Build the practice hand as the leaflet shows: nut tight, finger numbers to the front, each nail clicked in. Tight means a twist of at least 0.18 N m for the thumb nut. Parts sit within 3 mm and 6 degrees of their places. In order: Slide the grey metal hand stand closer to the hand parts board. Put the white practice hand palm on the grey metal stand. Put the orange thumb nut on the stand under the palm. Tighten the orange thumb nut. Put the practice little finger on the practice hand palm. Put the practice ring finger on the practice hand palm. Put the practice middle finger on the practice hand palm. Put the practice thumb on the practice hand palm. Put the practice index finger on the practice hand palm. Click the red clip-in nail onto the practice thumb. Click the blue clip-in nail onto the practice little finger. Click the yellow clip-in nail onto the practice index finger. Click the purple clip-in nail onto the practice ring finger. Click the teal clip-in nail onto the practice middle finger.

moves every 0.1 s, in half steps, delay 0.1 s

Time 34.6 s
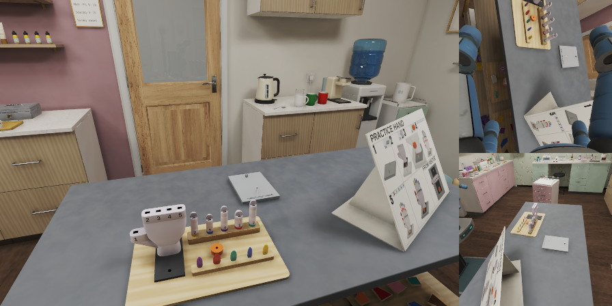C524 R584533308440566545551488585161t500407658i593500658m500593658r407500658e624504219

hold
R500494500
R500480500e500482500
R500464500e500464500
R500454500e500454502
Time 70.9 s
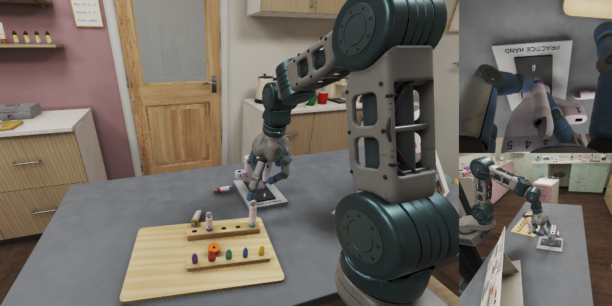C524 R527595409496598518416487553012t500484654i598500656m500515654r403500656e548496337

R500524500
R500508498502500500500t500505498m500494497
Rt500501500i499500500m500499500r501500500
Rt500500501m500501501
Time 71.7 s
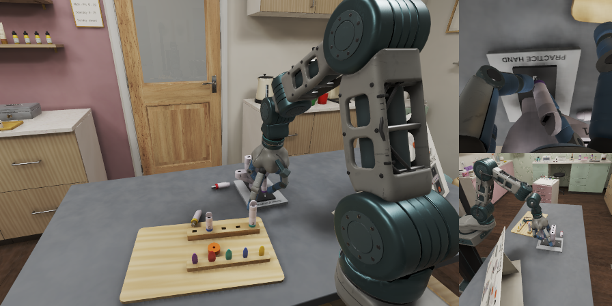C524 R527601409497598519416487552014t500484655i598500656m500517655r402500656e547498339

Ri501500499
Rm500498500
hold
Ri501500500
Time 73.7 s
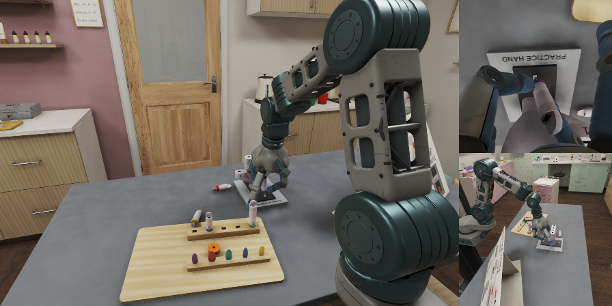C524 R527601410497598519416487552013t500484655i600500655m500516655r401500655e547498340

R500474500t500502500
R500470498500502500500
R500468498498508502500
R499466494497514505500m500497499
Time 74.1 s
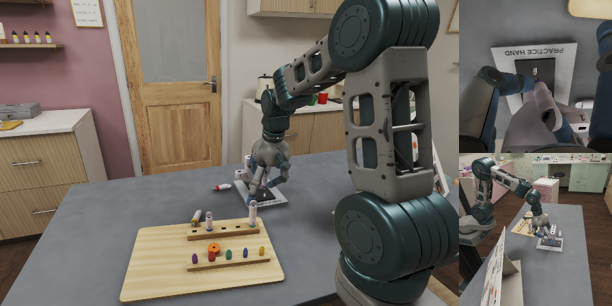C524 R527596409497598519416487553012t500485655i600500655m500516655r401500655e548497337

R496464491497522507500t500503499
R491462484495528507500i499500500m500495498
R482464473493532507500t500504498m500493497r501500500
R478468464493534507500t500505498i498500501m500492496
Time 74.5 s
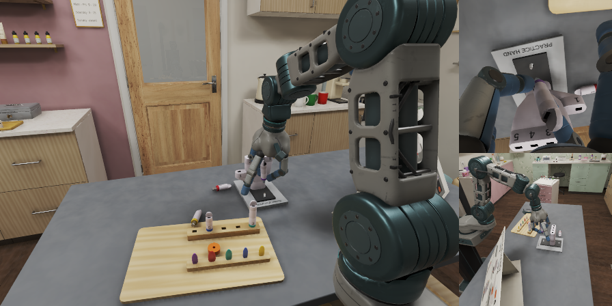C524 R526588407495598517427485567012t500485656i600500655m500516656r401500655e549495333

R475472456495536507500t500506497m500490495r501500501
R472478451495536507500t500507496m500489494r501500501
R469484447495536507500t500508495m500487493
R467488445495536507500t500508496i499500500
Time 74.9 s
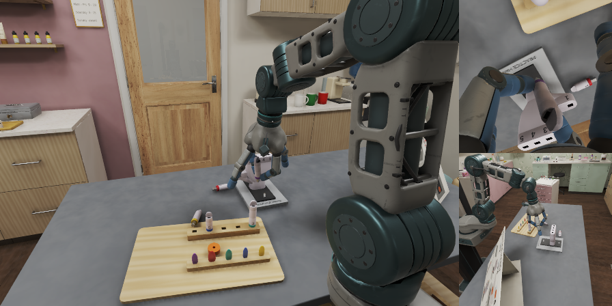C524 R520583397494599515448484584010t500486655i598500656m500515655r402500656e547493325

R466490442493536505500
R465494438493536505500
R463500438493536505500
R466508442495536505500
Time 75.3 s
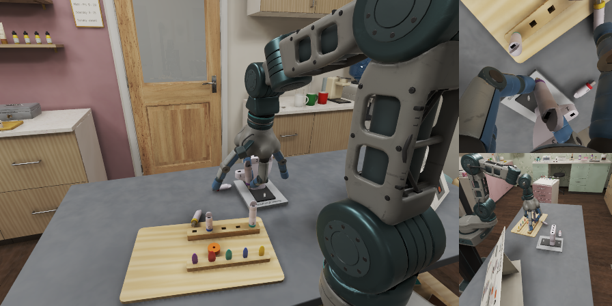C524 R513581385494599513473485595009t500486655i597500656m500515655r402500656e546492315

R472522453495536505500
R478534464495536505500
R485546475495536505500
R490554482495534503500
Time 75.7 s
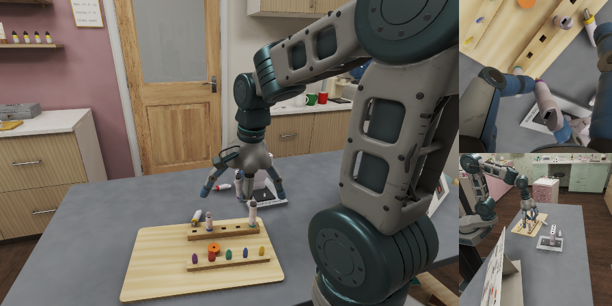C524 R507586375493599512500488599009t500486655i597500656m500515655r402500656e543492310

R493554487495530503500
R496548493497526505500
R499538496499520504500
R502528498498514502500
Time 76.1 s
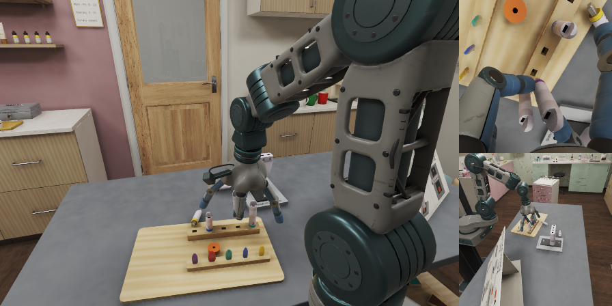C524 R506597373493599510522492597009t500486655i597500656m500515655r402500656e539492313

R500516500
Rt500506497m500490495r501500500
Rt500502499m500495498
Rt500501500i501500500m500497499r499500500
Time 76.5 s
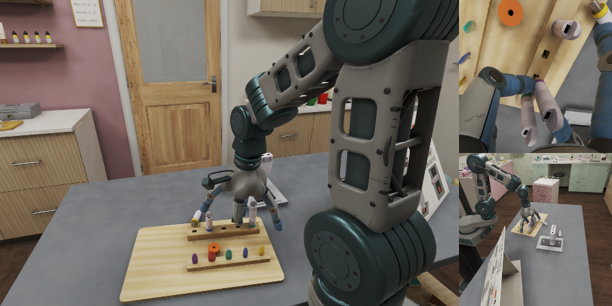C524 R506600373493599510526492596010t500486655i597500656m500515655r403500656e538493315

Ri502500499r498500499
R502502502499502504500r498500499
R504506501498504509500t500503499m500496498
R506510501498504509500i501500500r499500499
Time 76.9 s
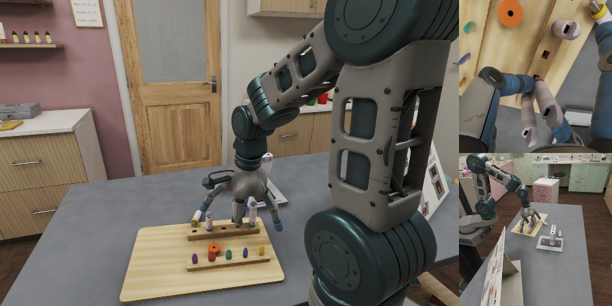C524 R506601373491599509527493596011t500485656i599500655m500515656r401500655e538493315

R502510500499502506500
R500508500i501500500
R502508500r499500500
R502508500
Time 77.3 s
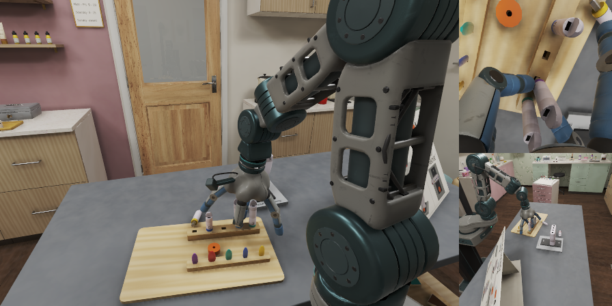C524 R506602373488599509528495596011t500485656i600500655m500515656r401500655e539493316

R500508500
R500510500
R500510500
R500510500
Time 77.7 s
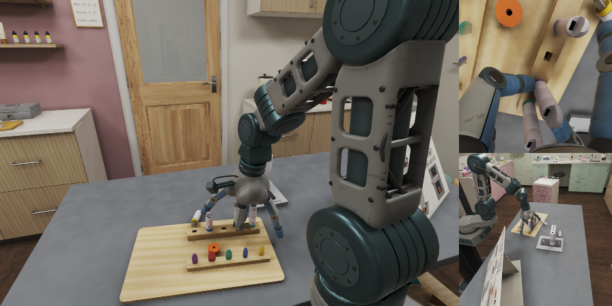C524 R507605373488599509528495596011t500485656i600500655m500515656r400500655e539493318

R500510500
R500508500
R500500502t500504498i499500500m500494497r501500500
Rr502500501
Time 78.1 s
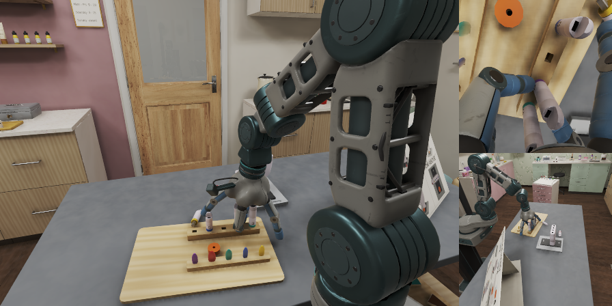C524 R507605373488599509528495596011t500486655i600500655m500515656r400500655e538493319

Ri498500501
Rr502500501
R500500500
Ri499500500
R500496500t500502499m500496498
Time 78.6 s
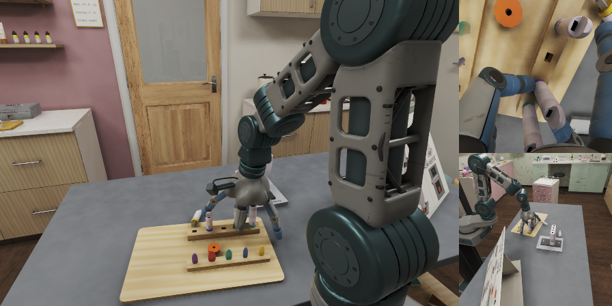C524 R507605373488599509528495596010t500486655i598500656m500515656r402500656e538493319

R500486500i501500499r499500499
R500478500i502500499r498500499
R500476500
R500484500500500498500
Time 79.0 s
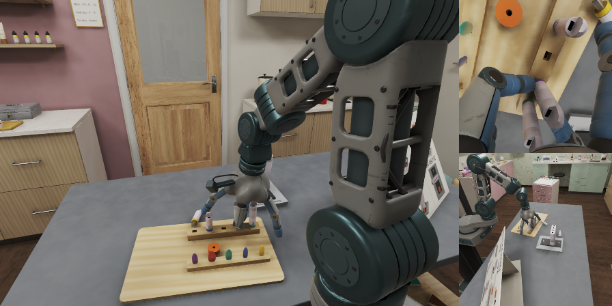C524 R506603373488599509528495596011t500486655i598500655m500515656r402500655e539493317

R500492500
Ri501500500
hold
hold
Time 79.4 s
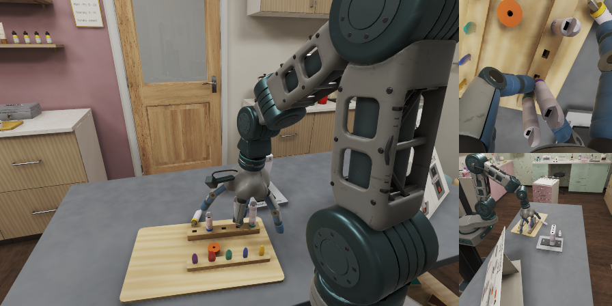C524 R507601373489599509528495596011t500486655i600500655m500515656r400500655e539493315

R500502500500500502500
R502502500501498504500
R502504502499496504500
R502506502
R500508500
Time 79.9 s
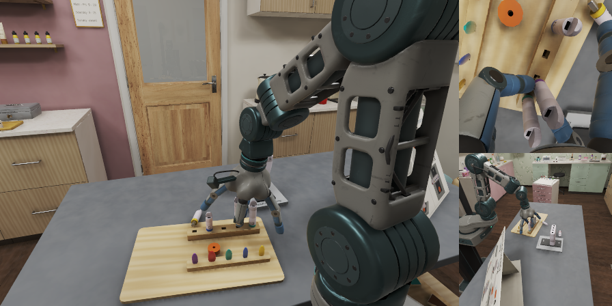C524 R507601373486599509527495596011t500486655i600500655m500515656r400500655e540493316

R500508498
R500508500
R500510500
R500510500
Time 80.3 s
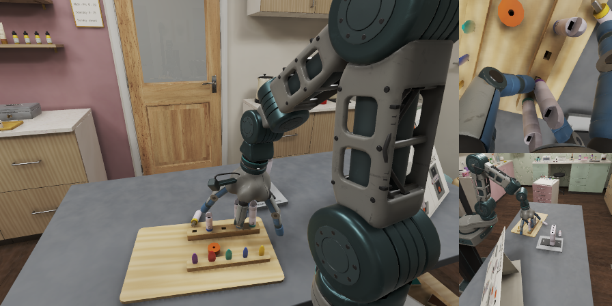C524 R507603373486599508527496596011t500486655i600500655m500515656r400500655e540493317

R500510500
R500510500
R500510500
R500508500
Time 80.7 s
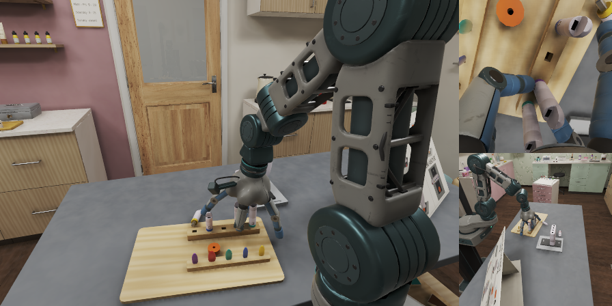C524 R507605373486599508527496596011t500486655i600500655m500515656r400500655e539493319

R500500500t500504498m500494497
Ri499500500m500493497r501500501
Ri498500501r502500501
Ri498500501
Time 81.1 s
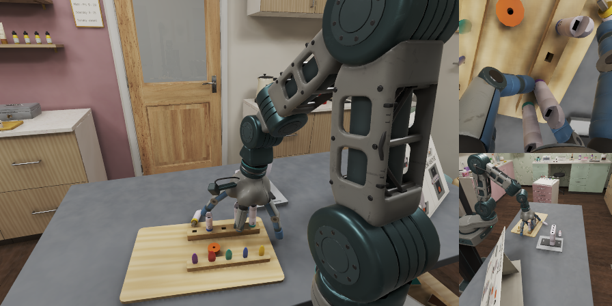C524 R507605373486599508527496596010t500486655i600500655m500515655r400500655e539493319

hold
hold
Rm500495498
Rt500501499m500498499
Rt500499500m500501500
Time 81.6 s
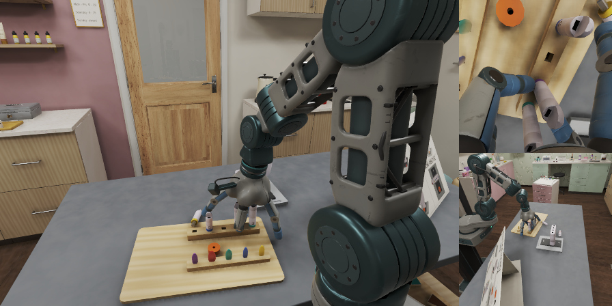C524 R507605373486599508527496596010t500486655i598500656m500515656r402500656e539493319

Rt500497500m500503500
Rt500495500m500506500
Rt500493501i513500493m500508501r487500493
Rt500494502i519500488r485500491
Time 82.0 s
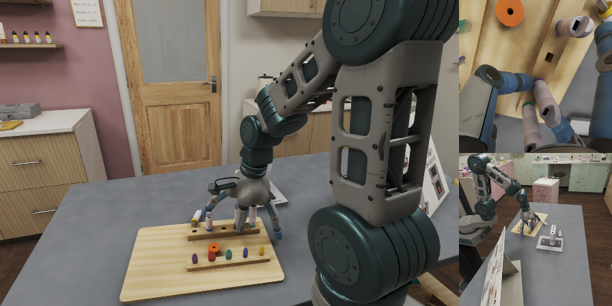C524 R507605373486599508527496596019t500481655i599500656m500519655r402500656e539493319

Rt500496502i518500488m500505502r483500489
R500498500t500497501i512500491r486500490
R500492500i509500493r490500492
R500486500i506500495r493500494
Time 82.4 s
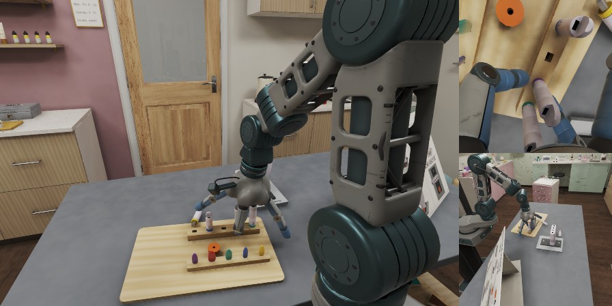C524 R507605373486599508527496596030t500476657i619500643m500524657r382500643e539493319

R502488500r495500496
Ri502500498
R500500500
hold
hold
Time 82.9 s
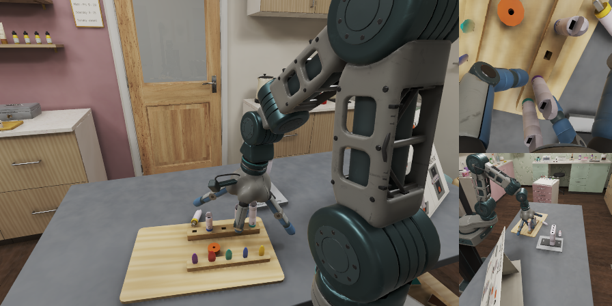C524 R507603373486599508527496596031t500475657i624500639m500525658r376500638e540493317

R500480500502500498500
R500456500503500495500
R500434498505500493500
R500424498506502489500
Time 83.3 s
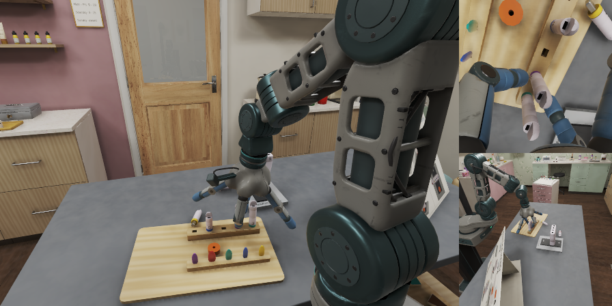C524 R507597373488599510527494596031t500475657i624500638m500525658r376500638e540492314

R495418495503510493500
R488422490500520500500t500496500m500505500
R487450486499530504500
R482480483497534505500
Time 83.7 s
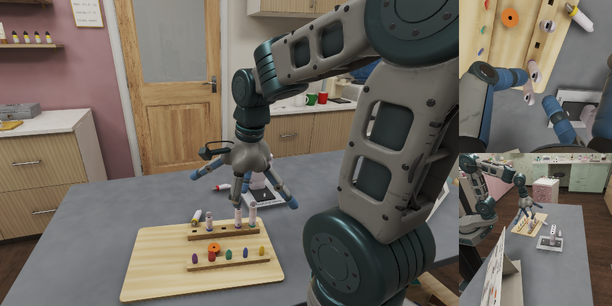C524 R505581371492599513536491593035t500473657i624500638m500527658r376500638e543492304

R482498481495536505500
R482500483495536505500
R484500483497536505500
R482500481497536507500
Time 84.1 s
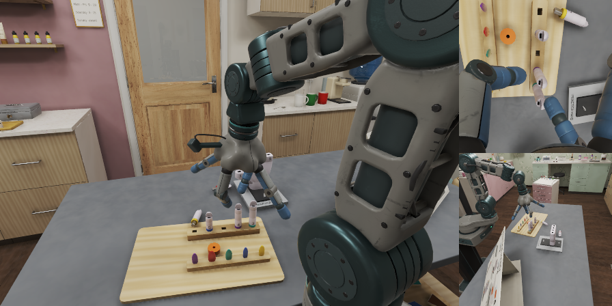C524 R502580368491599512559495580040t500471657i624500638m500530658r376500638e541492301

R482502481497536507500
R484500483497536507500
R484500483495536507500
R484500483495536507500
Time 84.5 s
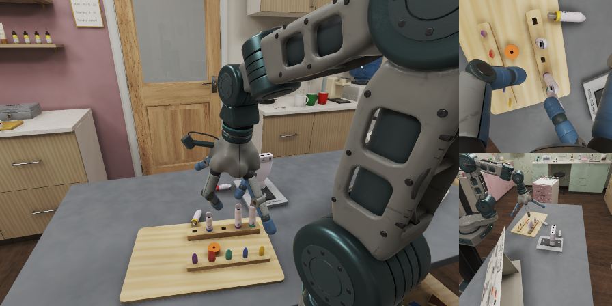C524 R498580364490599513579500562040t500471657i624500638m500530658r376500638e540492297

R482502483495534505500
R482502483495534505500
R482502483495536505500
R484502483495536507500
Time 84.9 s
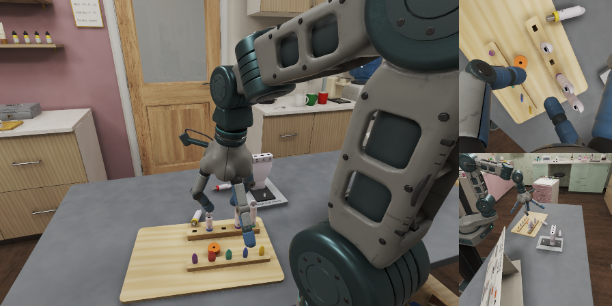C524 R495581360489599512592505539040t500471657i624500638m500530658r376500638e538492295

R485504485497534505500
R487506484496534503500
R487506486496530503500
R489506488498526502500
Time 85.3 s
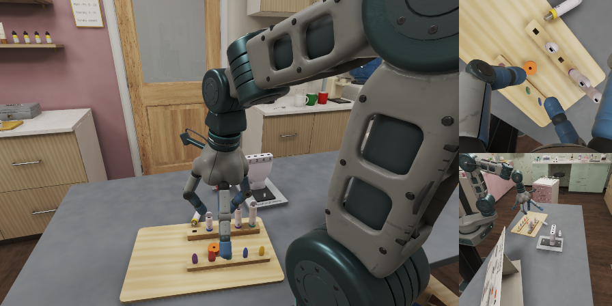C524 R491582357489599512599509514040t500471657i624500638m500530658r376500638e536492293

R495506493498520502500
R495508495498514502500
hold
R500502500500502500500
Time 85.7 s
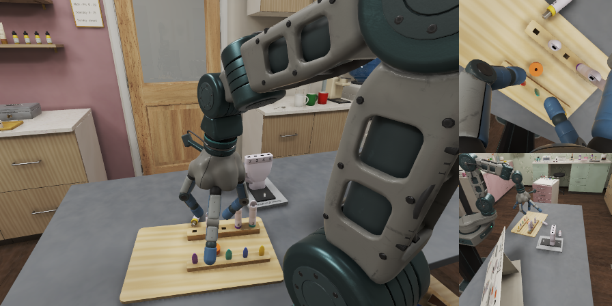C524 R490583355489599512599511501040t500471657i624500638m500530658r376500638e535492292

hold
hold
R500520500
R500544500
R500568500
